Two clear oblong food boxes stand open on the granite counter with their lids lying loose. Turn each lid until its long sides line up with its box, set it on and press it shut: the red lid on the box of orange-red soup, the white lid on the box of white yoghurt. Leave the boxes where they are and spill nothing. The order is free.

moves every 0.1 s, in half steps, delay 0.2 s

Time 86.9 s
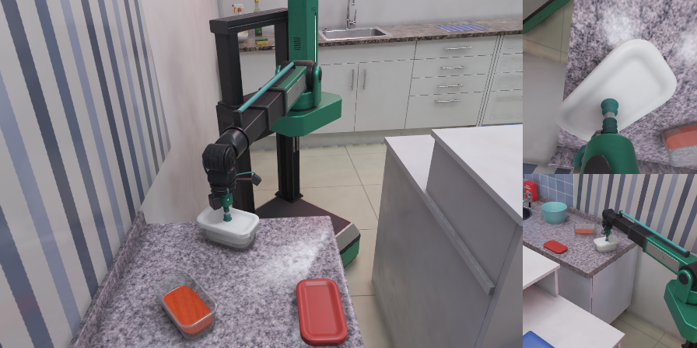C529 R465649454500600500553500415000e474600478

R500518500
R500522500
R500524500
R500526500
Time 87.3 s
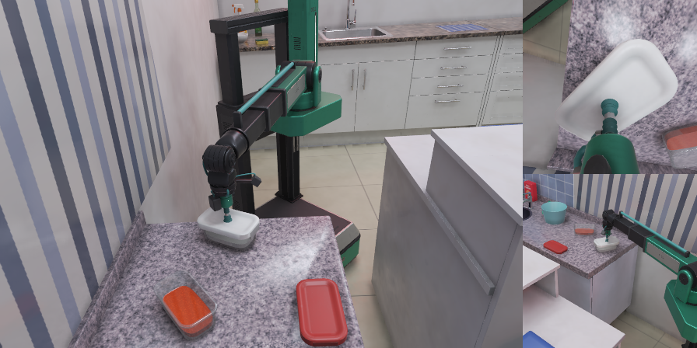C529 R465650454500600499553499415000e474601478

R500528500
R500528500
R500528500
R500530500
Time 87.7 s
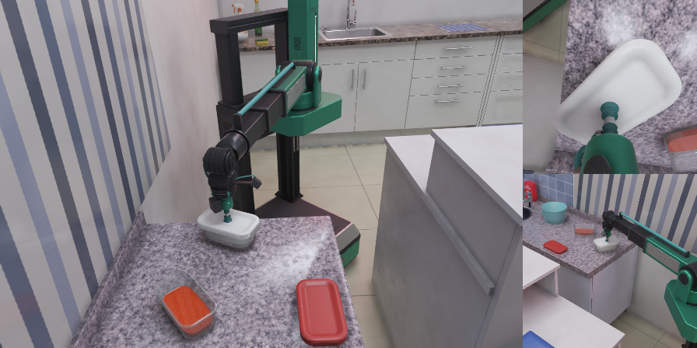C529 R465651454500600499553499415000e474602478

R500532500
R499504496
R500504498
hold
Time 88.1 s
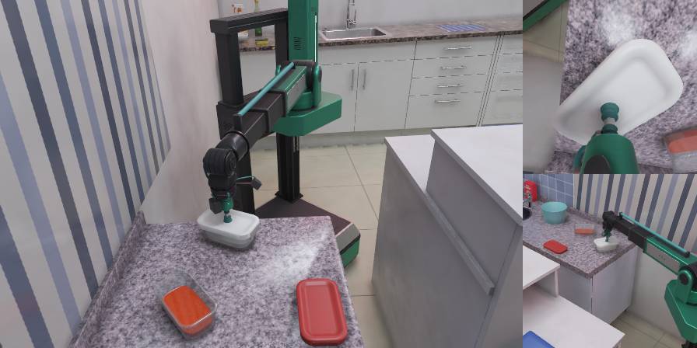C529 R465652454500600499553499415000e474603478

hold
hold
hold
R500504502
R500500502
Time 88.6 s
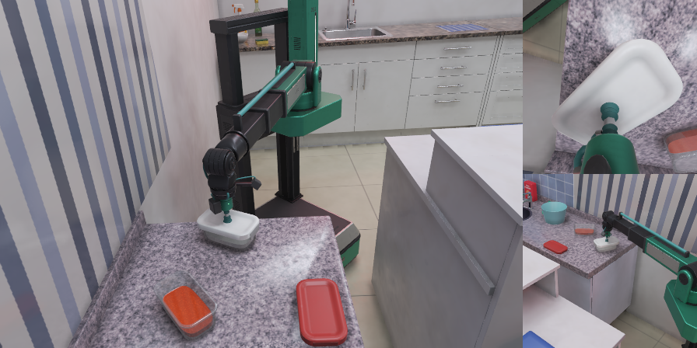C529 R465652454500600500553499415000e474602478

R500496502
hold
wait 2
R500498500500500500530
hold
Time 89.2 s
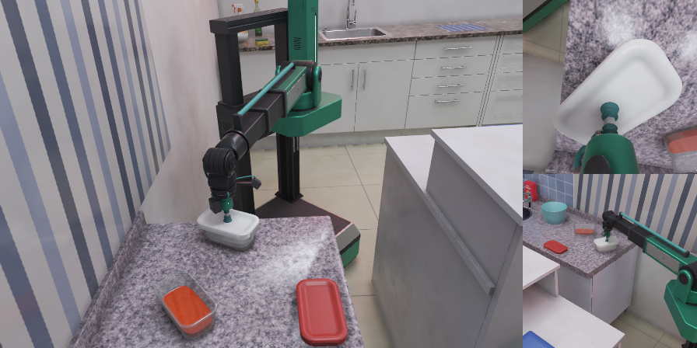C529 R465651454500600500553500415000e474602478

hold
hold
R502500500
hold
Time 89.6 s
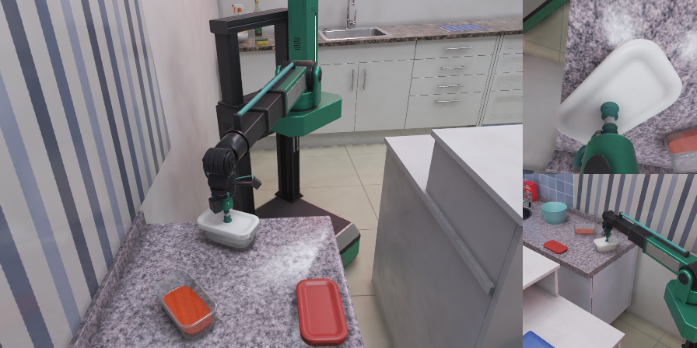C529 R465651454500600500553500415040e474602478

R502500500
R502494500
R507484493496500503500
R516472483488500504500
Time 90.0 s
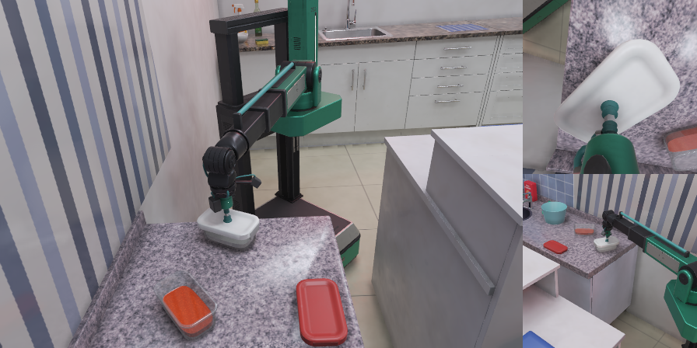C529 R465650454500600500553500415040e474601478

R531462467475500508500
R551458448457502513500
R566464431446502514500
R576472418439500513500
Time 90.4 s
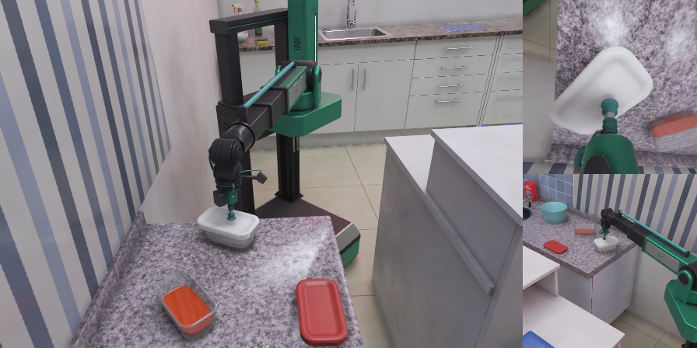C529 R470644450496599488553491416040e478597479

R580480413447498510500
R581488411454498505500
R581494411467498499500
R581500409479498495500
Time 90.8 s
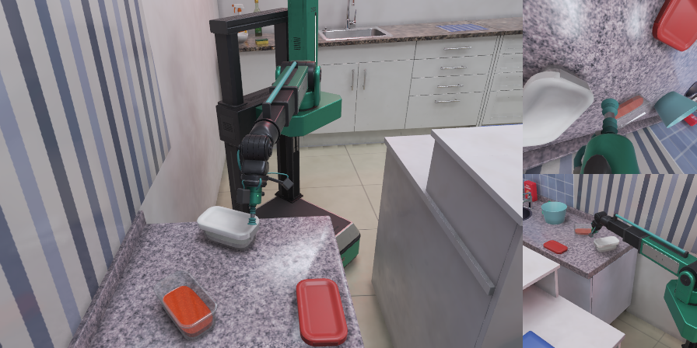C529 R486639433488587451555465424040e495597481

R583504408489498494500
R583510408495498493500
R577514411499498492500
R575520410499496492500
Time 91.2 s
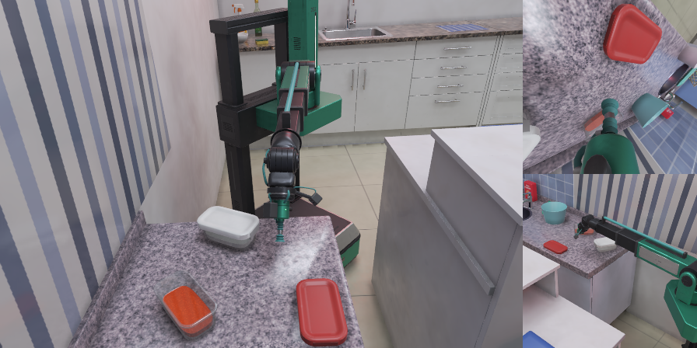C529 R503639414491579440554453430040e508600470

R568526417
R554532431499498496500
R535532452
R518526471500500498500
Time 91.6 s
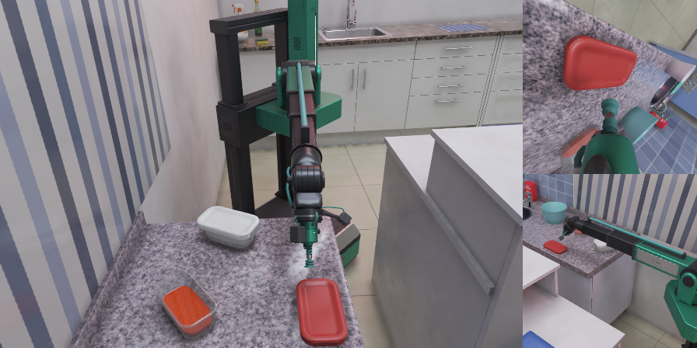C529 R517643396496579439554451432040e520603452

R508516485
hold
R500502500
hold
